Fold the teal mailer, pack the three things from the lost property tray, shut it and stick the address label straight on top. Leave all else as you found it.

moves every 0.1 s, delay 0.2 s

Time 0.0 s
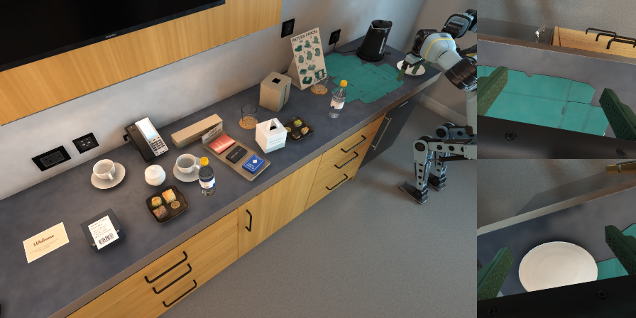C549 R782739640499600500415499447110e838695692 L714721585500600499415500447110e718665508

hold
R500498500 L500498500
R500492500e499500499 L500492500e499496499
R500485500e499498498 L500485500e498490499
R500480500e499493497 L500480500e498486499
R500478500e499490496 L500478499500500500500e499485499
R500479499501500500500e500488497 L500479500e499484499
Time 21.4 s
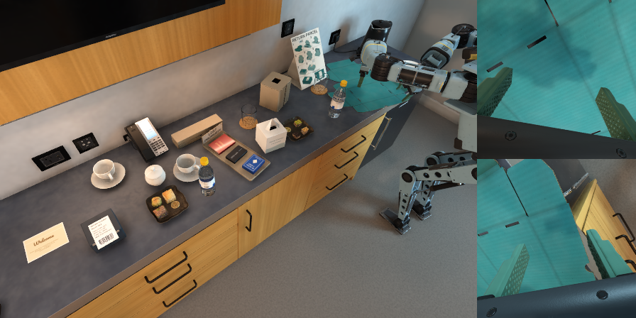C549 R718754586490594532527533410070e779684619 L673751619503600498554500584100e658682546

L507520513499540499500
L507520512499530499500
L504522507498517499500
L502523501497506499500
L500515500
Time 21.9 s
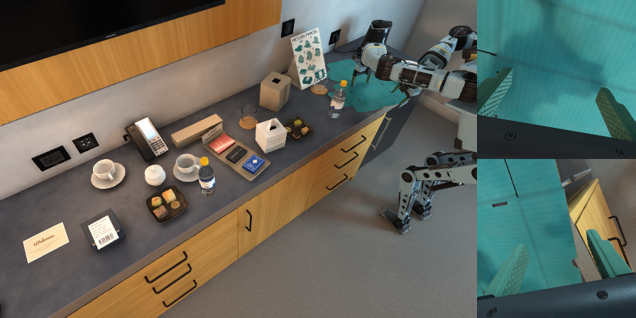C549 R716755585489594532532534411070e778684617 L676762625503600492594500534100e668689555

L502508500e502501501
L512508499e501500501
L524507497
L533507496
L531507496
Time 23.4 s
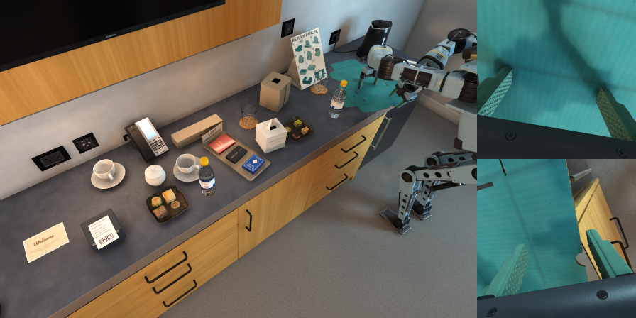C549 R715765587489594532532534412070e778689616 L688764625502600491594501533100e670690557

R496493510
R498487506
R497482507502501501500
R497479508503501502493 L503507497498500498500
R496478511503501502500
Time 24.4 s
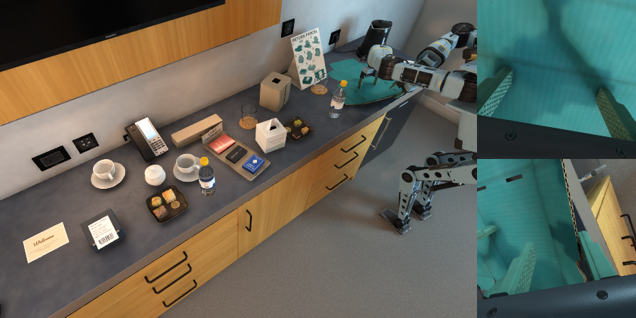C549 R712750595486592538532540414037e779680619 L688764625503600491594500533100e671690557

R491501526512500505500
R490506528511501504500
R491511525509501503500
R493514521507500502500
R495513516
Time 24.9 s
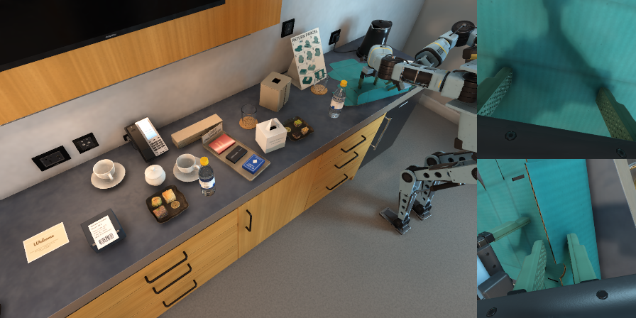C549 R708751606480583553528556422026e778679618 L688764625503600491594500533100e671690557

R497511512
R498511509
R498512509
R498512508
R498513508
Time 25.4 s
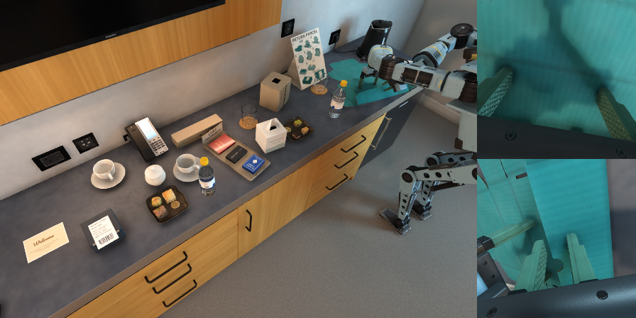C549 R706755610479580556528560425025e778682617 L688764625502600491594501533100e671690557

R499513507
R499514507
R499514507e498504498
R499514507
hold
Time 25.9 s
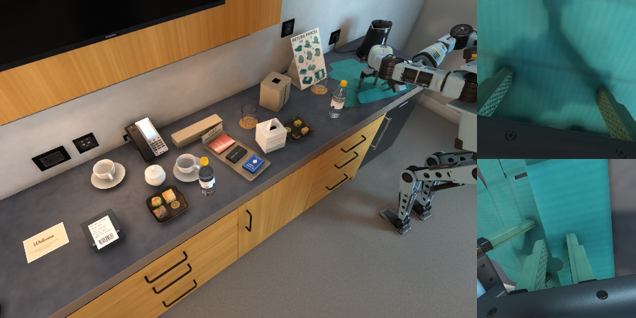C549 R706756611479580556528560425024e778682617 L688764625502600491594501533100e671690557

hold
R499513506
hold
hold
hold
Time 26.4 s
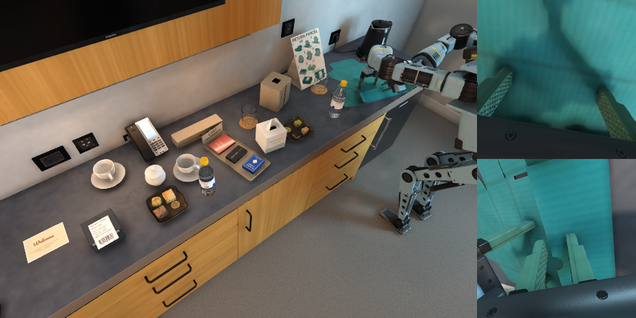C549 R706757611479580556528560425024e777682617 L688764625502600491594501533100e671690557

hold
hold
hold
hold
hold
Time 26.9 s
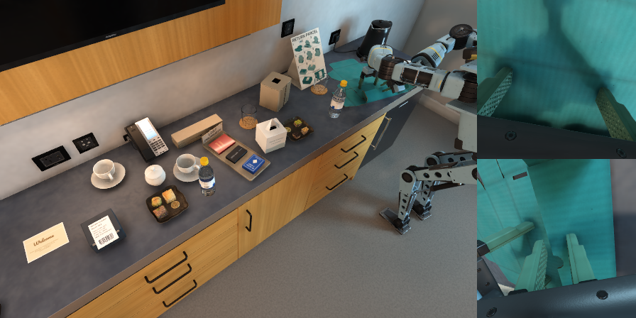C549 R705758612479580556528560425025e777683617 L688764625503600491594501533100e671690557

hold
hold
hold
R506487493497501499500
R512468483494501497500
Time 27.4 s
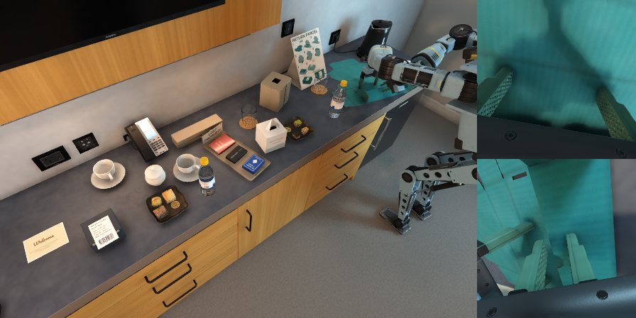C549 R705758612479580556528560425025e777683617 L688764625503600491594501533100e671690557

R518459477492500497500e508474510
R523462475492500497474
R535476476492500497500
R545491478491500497500
R551500480491500496500
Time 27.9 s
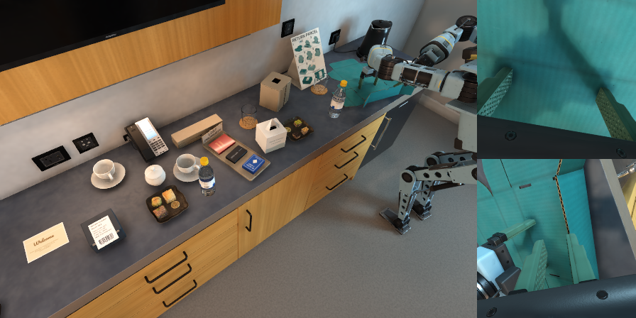C549 R717741600483588545530548418010e784673623 L688764625503600491594500533100e671690557

R551506481492500496500e525503515
R542521486492500496500e522511512
R530536493492501496500e519522509
R515547501494501497500e513529504
R505549509497500499500e509527500
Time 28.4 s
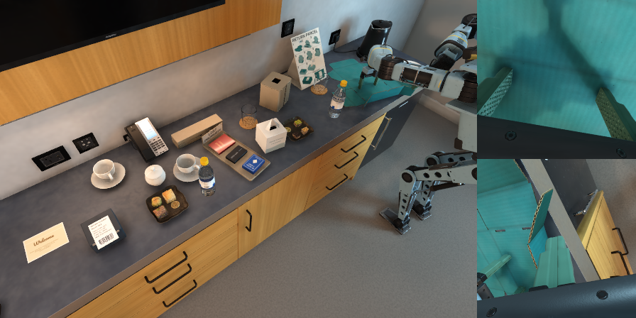C549 R740749592488594531532533411000e796678631 L688764625503600491594501533100e671690557

R508533524e518513506
R513513537
R506502541
R494500536499500499500
R485499522493500497500
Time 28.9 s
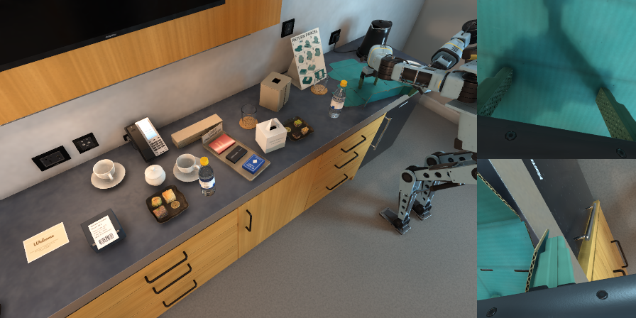C549 R744763606489595529532531411000e807684634 L688764625503600491594501533100e671690557

R480497508486500495526
R477492494482500494500
R475487485481500493540e481499493
R473490483484500494539e476501490
R472496484488500496520e475505488
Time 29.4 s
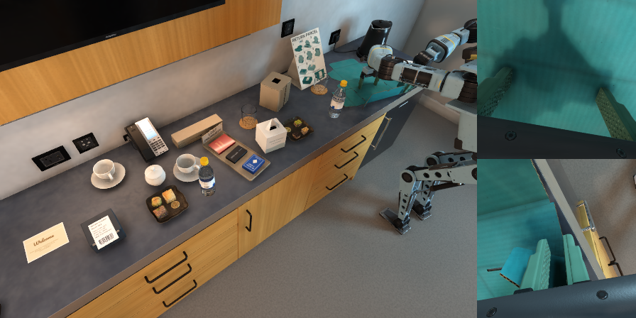C549 R734760609499600504534505406032e803683633 L688764625503600491594501533100e671690557

R472500486
R473500488498500500460
R483501492500500500460
R494501498500500500471
hold
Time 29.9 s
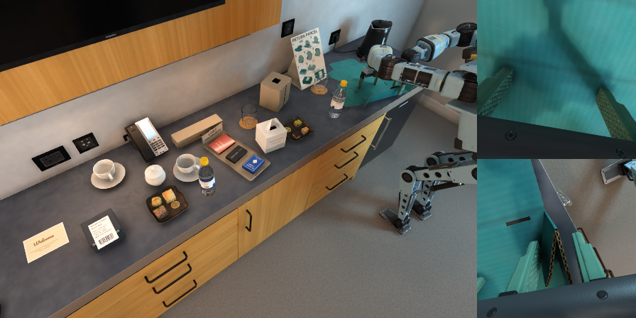C549 R721758602503600493534493406024e791685627 L688764625503600491594501533100e671690557

hold
hold
hold
R502501498499500499497
hold
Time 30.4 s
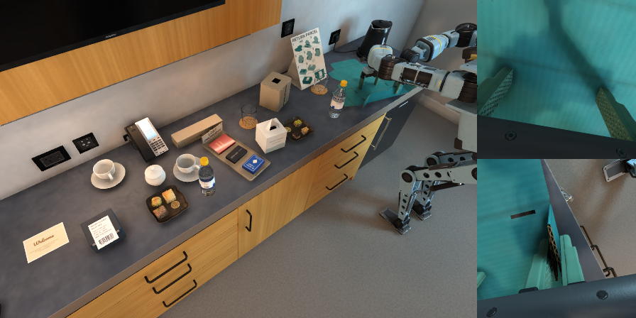C549 R720758602502600494534494406011e791685627 L689764624503599490594500533100e671690557

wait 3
R503500498498499499507
hold
hold
R500501500
R500499501
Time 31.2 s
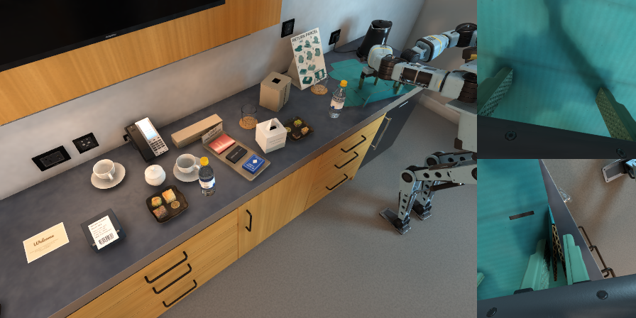C549 R721758602502600494534493406017e791685627 L689764624503599490594501533100e671690557

R499486502
R499473503
R498468503
R499469505500503500500e503480504
R501471514500515500500
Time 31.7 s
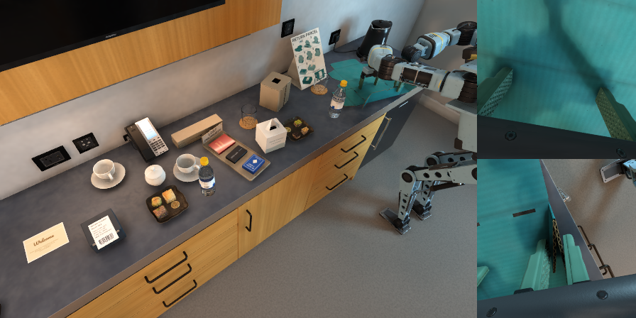C549 R721751602502600493534493406017e792681628 L689764624503599490594500533100e671690557

R504477525500527499500 L499504499
R507488534500533499500 L496485500501499499500
R508498540501535500540 L489464501503499499464e484479491
R509503541501535500540 L473461502505499499500e480477487
R510505541501534500537 L459474500504500499500e483486487
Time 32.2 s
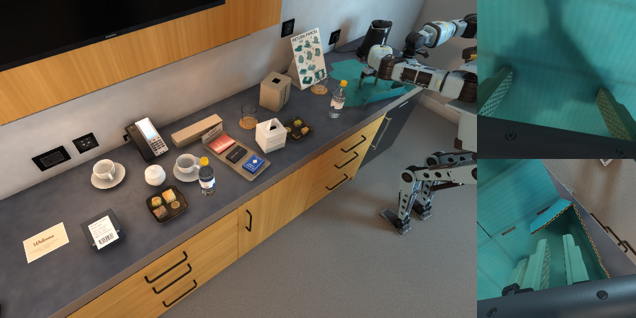C549 R723739614500600493494493400019e799675632 L687760625503600491594500533100e668686556

R508509541500534500500 L449490499503500499500e486495486
R506512541500535500500 L446500498504500499500e487500486
R505518539501535499500 L446511493504499499500e488506485
R501522535501534499500 L452515491503499500500
R498527532501534500500 L471510494502500501500
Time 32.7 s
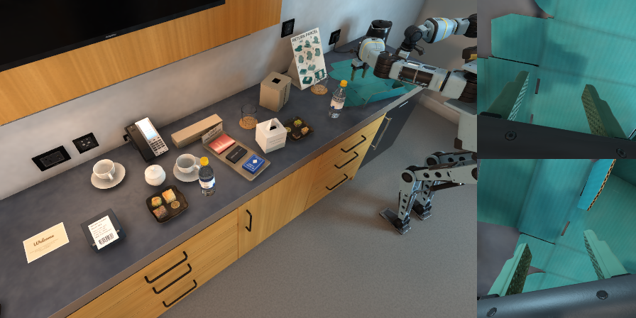C549 R727744637496600495434493425064e805678634 L664751624505600499594495534064e660683548

R497529528501532500500e491514495 L490505498
R499518517501520500500
R499506506 L501500500500500500500
L500499500
hold
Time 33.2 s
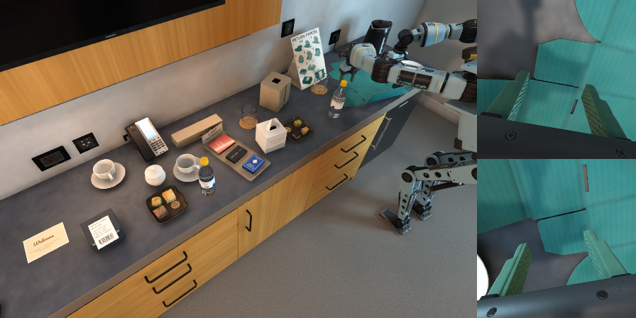C549 R726755650495600498406495466064e802683633 L653755622505600502594495534064e658685546

hold
hold
R500508501 L499508502
R499515502500501500500 L497516504500501500500
R498519502 L496520505
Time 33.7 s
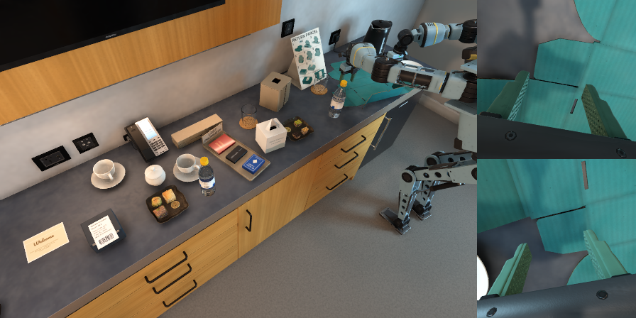C549 R726756650495600498406495466064e802684632 L653756622505600502594495534064e659686547

R498518502500501500500 L496518505
R499516500 L498516503
R499512500 L500512501
R495506499 L505506502
R491502497 L509503503
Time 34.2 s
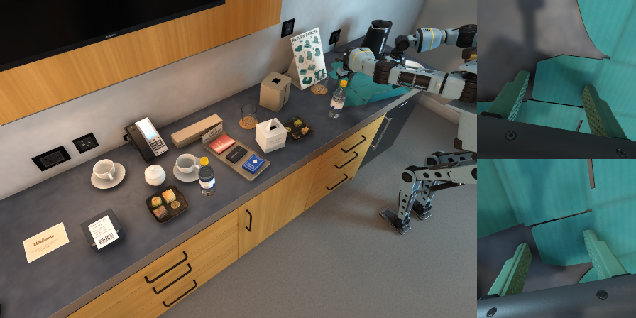C549 R725764651495600498406495467064e799688630 L652764624505600501594494533064e663690550

R492502496 L509502503
R496501498
R499497499 L505497502
R498492499 L505493502
R496487499 L505487503
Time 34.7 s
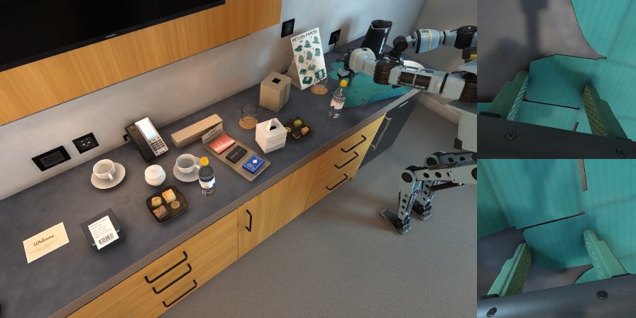C549 R723765650496600498406495467064e797689629 L653764625504600501594496533065e664691551

R494484498 L506484503e497489499
R492483497 L509483503
R490482496 L511483504
R488484495e493489498 L513484505
R488486495 L513486505501501498500
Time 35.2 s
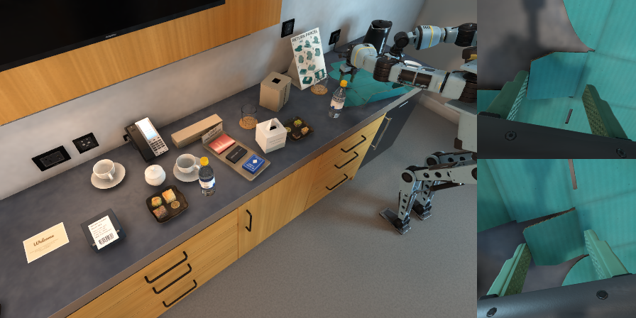C549 R722757650496600498406496467065e796685629 L655756626504600501594496533065e662686550

R497491498499500503500 L503492502501500497500
R509499502498500505500 L491500497501499495500
R517512506498500505500 L484512495502499495500
R517522506498500505500 L484522494502499495500
R510525503498500505500 L490524496501498495500
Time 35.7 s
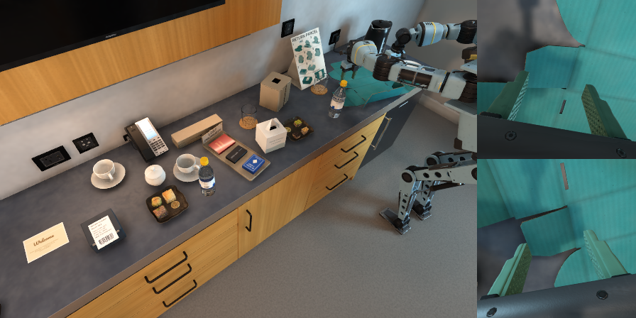C549 R722754650492600497406491467064e798683631 L655753626508600503594492534064e661685550

R502519501499500505500 L497519499501498495500
R493507498499500504500 L507507504502499496500
R487495496498500505500 L513495505502498495500
R485482495497500508500 L514481506502497492500
R486475495496500511482e511492505 L514474505503496489481e494491496
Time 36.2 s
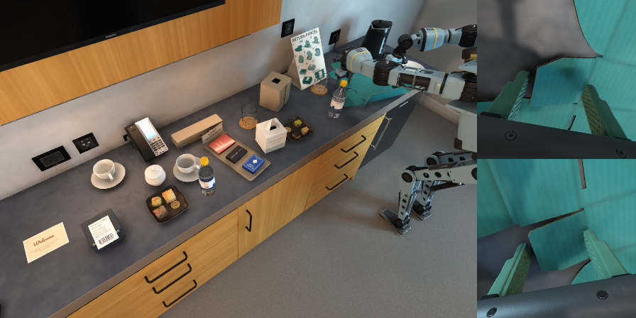C549 R723761650482598494407481468064e804689632 L654761626518598506591481536065e663691549

R481475492495500514500e509494504 L520476508504496486500e495493497
R478482492495500514470 L522483508503495486473
R477492491496500512500 L523491508502496487500
R476497492496500511497 L523497508502496488497
R476503492496500511500 L524503508502496489500
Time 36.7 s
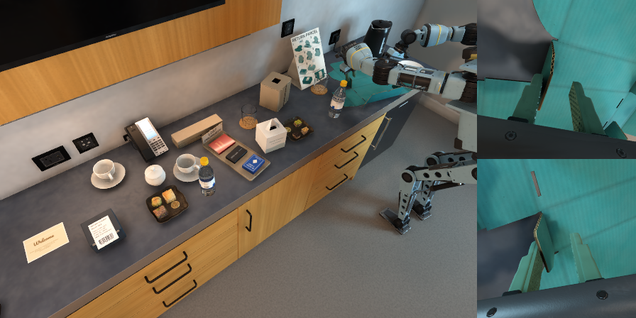C549 R713751647461591486414459470032e808689634 L664750629539591513581459541032e661689548

R477508492497500509500 L522508508502497490500
R480514493498500505500 L519514508
R484518494 L516518507
R489519496500500501500 L511519505
R494517498 L507517503
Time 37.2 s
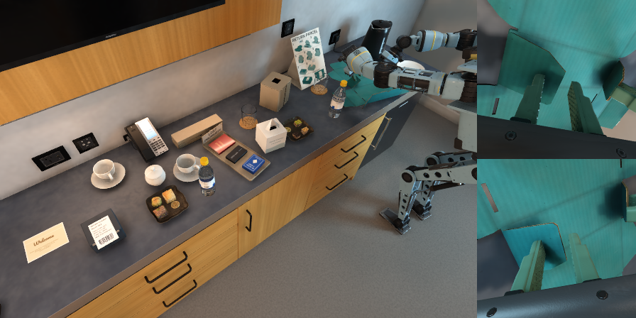C549 R702756643450585482420447472030e801696629 L675756633550585517574448543030e665695550

R498511499 L503510501500500499500
hold
L501504500
hold
L501504500500500500500
hold
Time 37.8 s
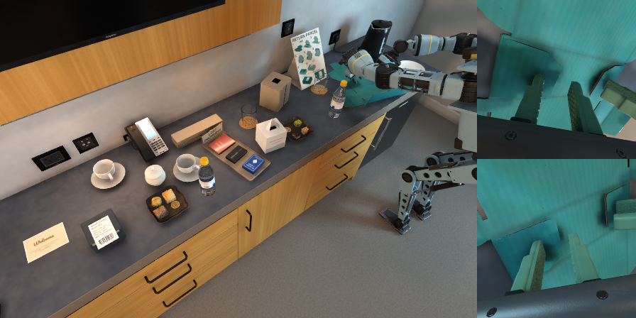C549 R700760642450585482420447472029e799698627 L676760634550585517573448543029e668697552

hold
R500502500500500498500 L501502500
R502494501501500492500 L501494501
R507485503501500485500 L502485502500500500510
R514480506502500481500 L501477502500500500500
